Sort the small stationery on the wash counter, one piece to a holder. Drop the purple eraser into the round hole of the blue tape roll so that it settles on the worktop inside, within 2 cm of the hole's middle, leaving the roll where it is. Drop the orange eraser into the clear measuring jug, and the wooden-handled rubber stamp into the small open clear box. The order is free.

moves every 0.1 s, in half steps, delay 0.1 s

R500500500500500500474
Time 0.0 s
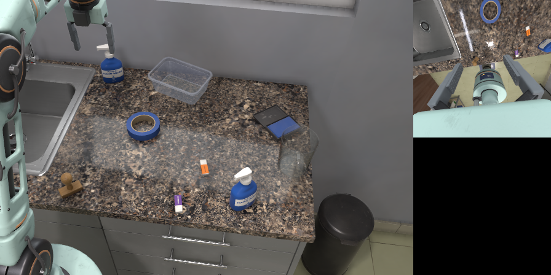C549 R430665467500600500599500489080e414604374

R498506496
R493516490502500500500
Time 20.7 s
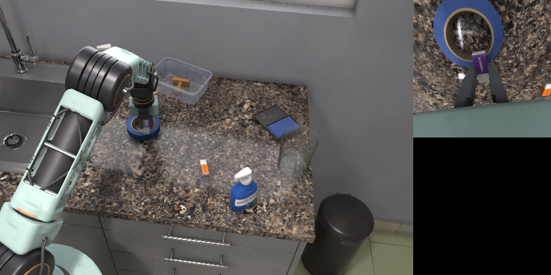C549 R454756483499600499599501511019e448640408

R483508535
R493506517
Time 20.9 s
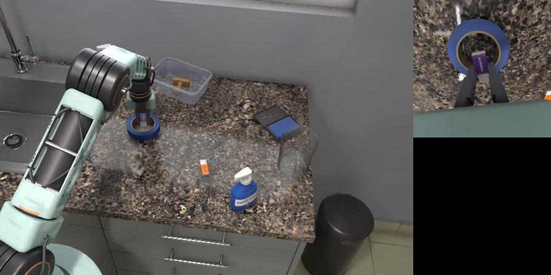C549 R450758490499600500599501510019e446644413

hold
hold
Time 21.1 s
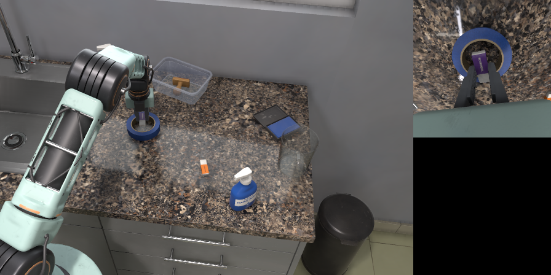C549 R450758491500600500600500510019e445645413

hold
hold
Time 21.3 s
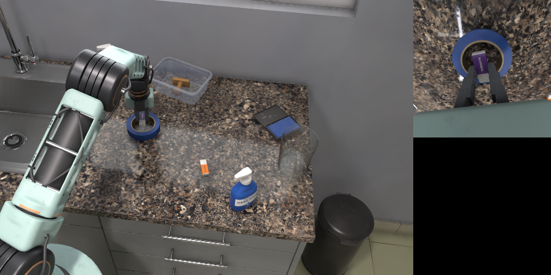C549 R450758492500600500600500510019e445645414

R498512498
R498524498
R498538498e509522511
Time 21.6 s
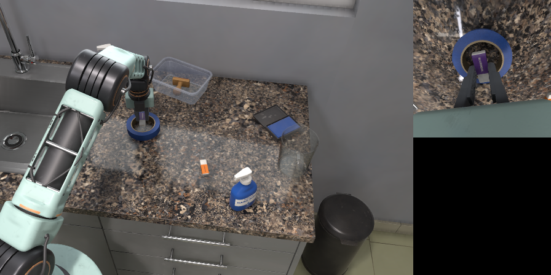C549 R450758492500600500600500510019e445645414

R500540500
R500536500
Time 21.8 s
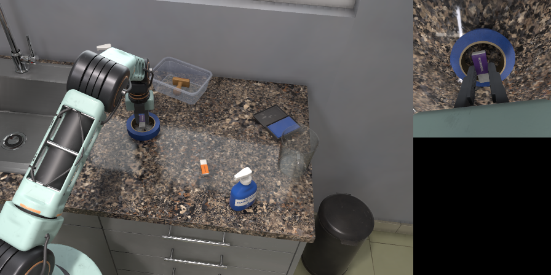C549 R450762491500600500600501510019e446647415

R500528500500500500510
R500518500
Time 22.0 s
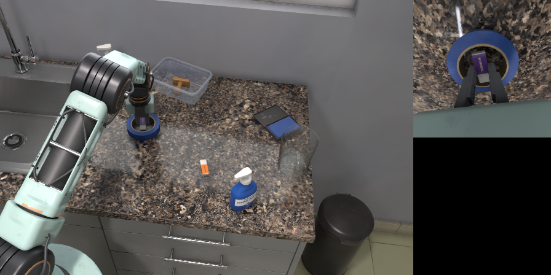C549 R450766491499600500600501510019e447649416

hold
hold
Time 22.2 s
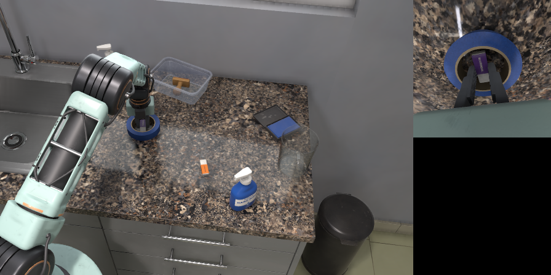C549 R450767492499600500600501510030e447650416

hold
hold
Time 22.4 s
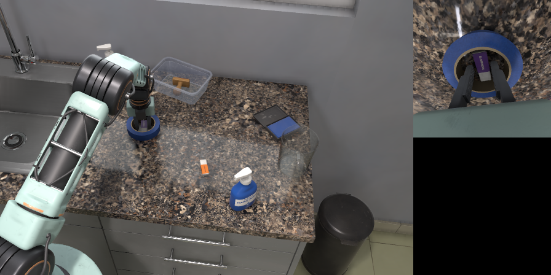C549 R450768492500600500600501510030e447650416

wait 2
R500488500
R500472500
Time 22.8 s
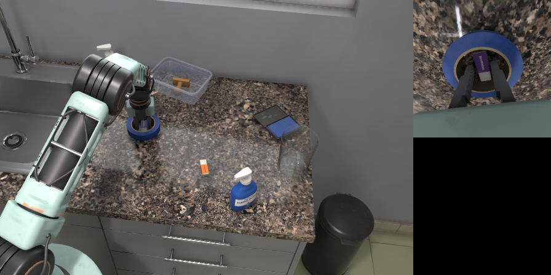C549 R450768492499600500600501510030e447650416

R502450498
R506434494
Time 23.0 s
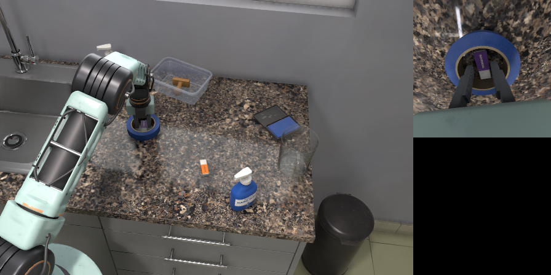C549 R450764492499600500600501510030e446648415

R525436480
R545448463500498500500
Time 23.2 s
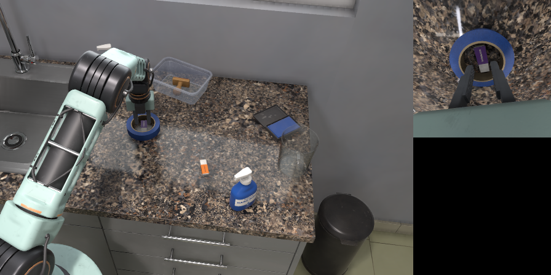C549 R450759491500600500600500510030e446646414

R570464443
R585474432500496500500
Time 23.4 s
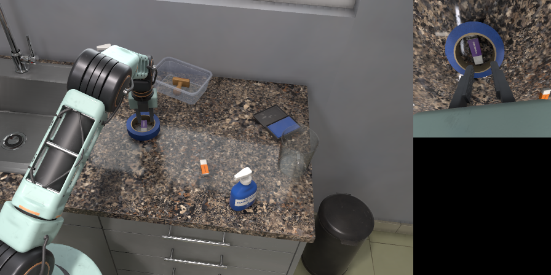C549 R455755488500600500599500510030e448643411

R595484425
R599490423500496500500
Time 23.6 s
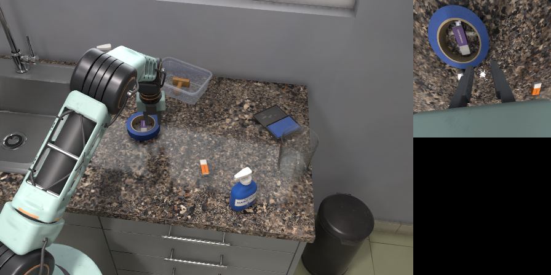C549 R462753482500600500599500511030e451639406

R600498420
R600502420500496500500e552488444
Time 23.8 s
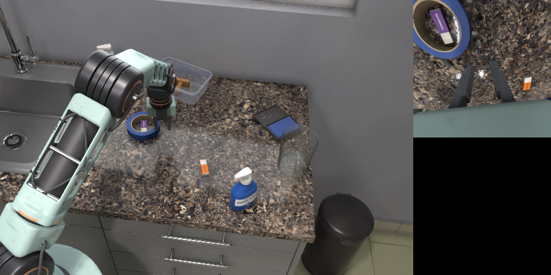C549 R473752473500600500599500513030e457636399

R600508420e552494446
R598512421500496500500e552498448
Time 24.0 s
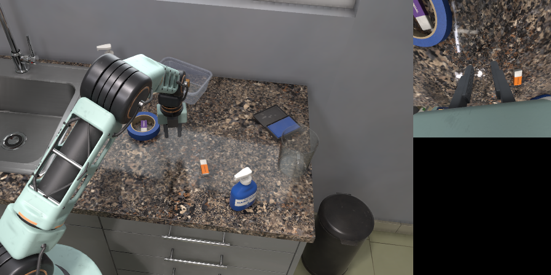C549 R479753468500600500599500513030e459635397

R597518423e549502454
R591524427e547508460
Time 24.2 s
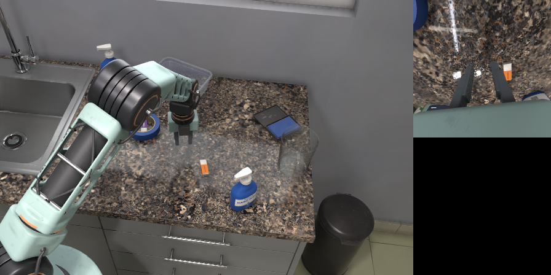C549 R488754461500600500599500514030e464635392

R578530438500498500500e542514469
R561532451500496500500e536518477
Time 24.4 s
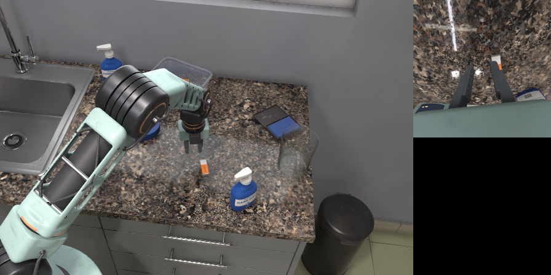C549 R496756455499600500599500515030e468635388

R538530467e527518488
R521526482
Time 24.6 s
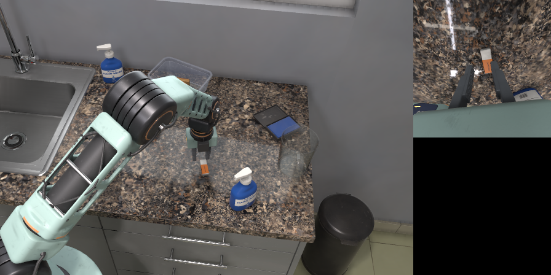C549 R501759451499600500599501516030e471637386

hold
hold
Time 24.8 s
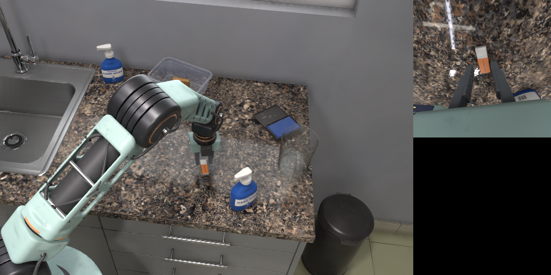C549 R502761449499600500599501517030e473638385

hold
R500500500
hold
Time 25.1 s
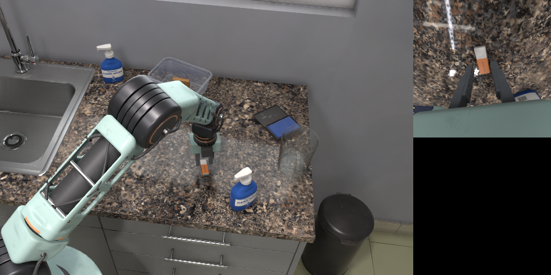C549 R503762449499600500599500517030e474639385

R500502500
R500510498
R502522496500498500500
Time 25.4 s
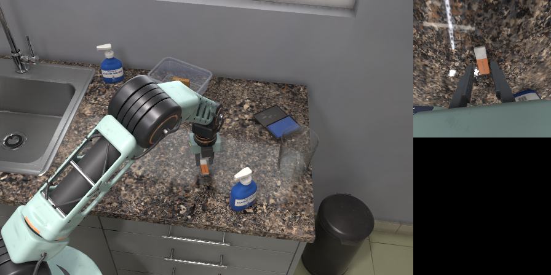C549 R503762449499600500599500516030e474639385

R502530496
R500530498
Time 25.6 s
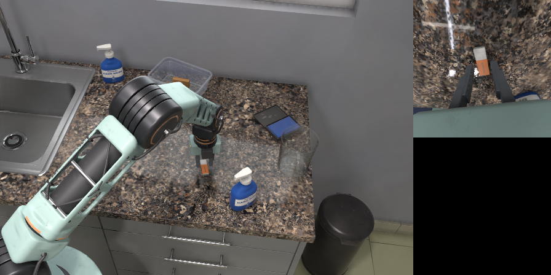C549 R503765449499600500599501517030e474640386

R500522500
R498512500500500498482
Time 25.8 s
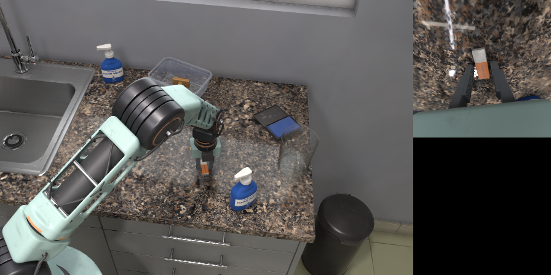C549 R503767449499600500598501517030e475641386

R500506502
R498502502
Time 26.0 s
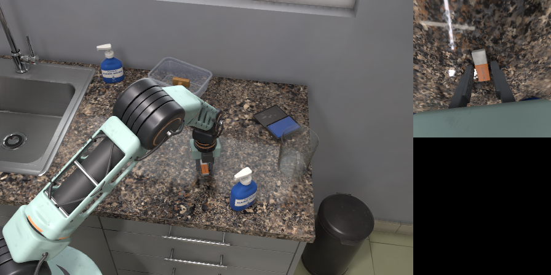C549 R503768449500600500598500517030e475642387

R500500502
hold
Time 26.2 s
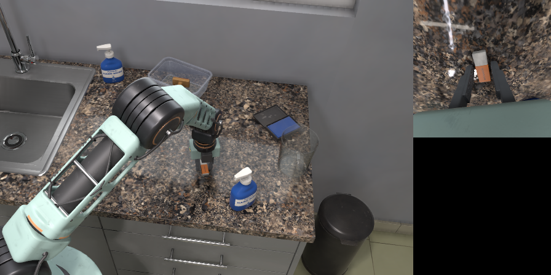C549 R503768449500600500598500517025e475642388

hold
hold
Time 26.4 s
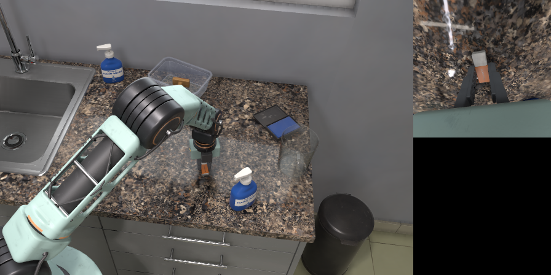C549 R503768449500600500598500517019e475642388

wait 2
R500486500
R504472500
R520450501
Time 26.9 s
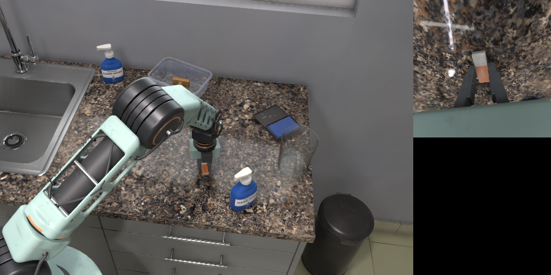C549 R503767449500600500598500517019e474641387

R538432501502502498500
R565418505504502496500
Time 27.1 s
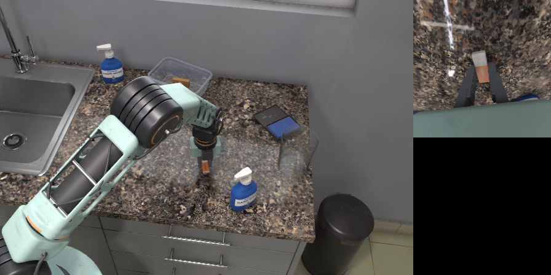C549 R504764449500600500598500517019e474640386

R583416506504504494500
R599418507506504494500
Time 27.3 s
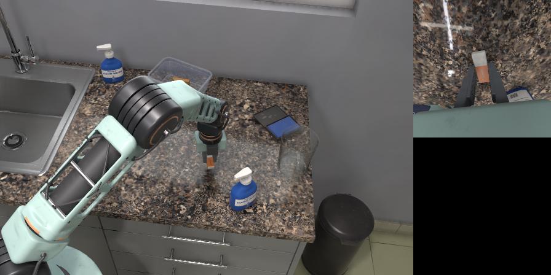C549 R510756450502600501599498516019e474637383

R605424506506504494500
R609428506506502494500
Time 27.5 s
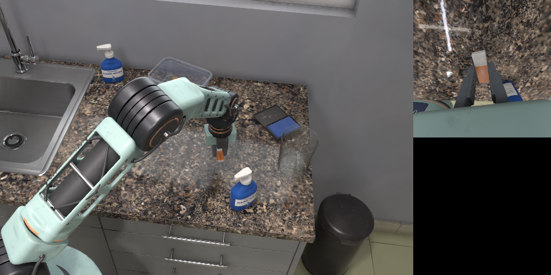C549 R519749451504600503599496515019e476637381

R613432506506502494500
R615436506504502494500
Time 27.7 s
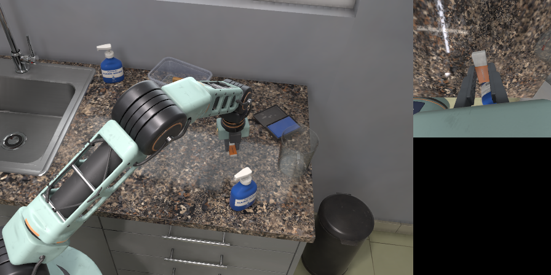C549 R526744451505600504599494514019e477638380

R617440506504504494500
R619444507505504492500e536552505
